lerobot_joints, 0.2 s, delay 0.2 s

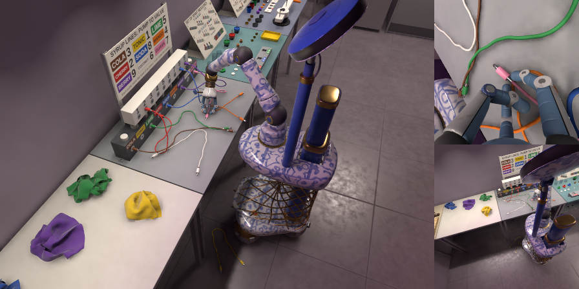R joints 24 40 -2 96 31 69 36, 481 -72 875, -11 56 -82, 14 -81 -57, 26, tips 0 28 102, 16 8 146, -15 9 146. Torso joints 497. Base. Camera -143 1226 2169, 27 -62 -74, -92 -39 -1
{"j1.pos": 23.7, "j2.pos": 40.5, "j3.pos": -2.3, "j4.pos": 95.9, "j5.pos": 31.1, "j6.pos": 69.4, "j7.pos": 36.1, "grip.pos": 19, "thumb_x.pos": 0.0, "thumb_y.pos": 28.3, "thumb_z.pos": 102.2, "index_x.pos": 15.5, "index_y.pos": 8.4, "index_z.pos": 146.0, "middle_x.pos": -15.4, "middle_y.pos": 8.6, "middle_z.pos": 146.2, "t1.pos": 496.9, "forward.pos": 0.0, "left.pos": 0.0, "turn_left.pos": 0.0}

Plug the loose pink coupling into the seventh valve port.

{"j1.pos": 23.6, "j2.pos": 41.1, "j3.pos": -2.1, "j4.pos": 96.5, "j5.pos": 31.3, "j6.pos": 68.2, "j7.pos": 35.7, "grip.pos": 18, "thumb_x.pos": 0.0, "thumb_y.pos": 28.3, "thumb_z.pos": 101.7, "index_x.pos": 15.4, "index_y.pos": 8.5, "index_z.pos": 146.0, "middle_x.pos": -15.4, "middle_y.pos": 8.8, "middle_z.pos": 146.1, "t1.pos": 496.9, "forward.pos": -0.1, "left.pos": 0.0, "turn_left.pos": 0.0}
